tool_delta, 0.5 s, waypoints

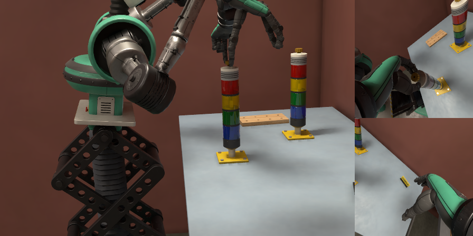R 187 154 1210, 0 100 0, 99 0 14, 96, tips 15 -12 123, 21 106 124, 4 106 125, -13 107 122, -28 104 102. L 157 242 1528, -1 100 -1, 8 -1 -100, 33, tips 15 -23 125, 24 -71 125, 6 -71 125, -10 -40 66, -21 -39 59. Base. Camera 580, -1 27 96, 100 6 0

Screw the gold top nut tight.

R500500500t500500500i500500500r500500500 L500500500500500500474t500488500i500512500m500511500r500500500l500500500 B500500500
